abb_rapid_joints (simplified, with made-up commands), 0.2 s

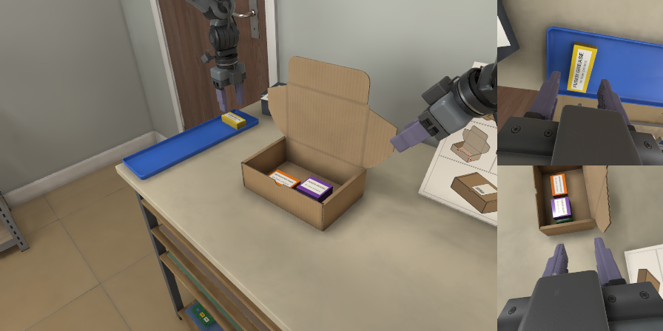R joints 10 53 -34 105 -61 -4 16, 360 -187 218, 4 65 -76, 100 2 7, 40. L joints 50 47 -88 63 -52 -11 7, 451 409 75, 0 0 -100, -100 8 0, 55. Torso joints 617. Base. Camera -200 -417 560, 53 63 -57, 72 -68 -8
T_ROB_R: MoveAbsJ [10.0,53.1,-34.1,105.4,-61.2,-3.9,16.4], v10, fine, tool0;
T_ROB_R: g_MoveTo 40.1;
T_ROB_L: MoveAbsJ [49.7,46.8,-88.2,62.9,-52.4,-10.9,7.2], v10, fine, tool0;
T_ROB_L: g_MoveTo 54.7;
Set_torso [616.9];
Set_base [0.0,0.0,0.0];

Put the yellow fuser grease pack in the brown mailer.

T_ROB_R: MoveAbsJ [9.9,53.2,-34.0,105.5,-61.2,-3.8,16.4], v10, fine, tool0;
T_ROB_L: MoveAbsJ [48.1,43.3,-88.8,56.8,-49.7,-9.4,4.8], v150, fine, tool0;
Set_base [0.0,0.1,0.0];
